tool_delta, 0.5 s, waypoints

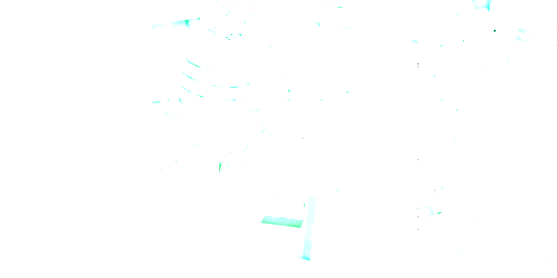R 318 223 1094, 0 100 0, 79 0 62, 128. L 45 300 763, 0 100 0, 91 0 -42, 27. Base. Camera 403, 0 36 93, 100 -1 0

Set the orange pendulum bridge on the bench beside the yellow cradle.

L500500514500500500500 B500500500
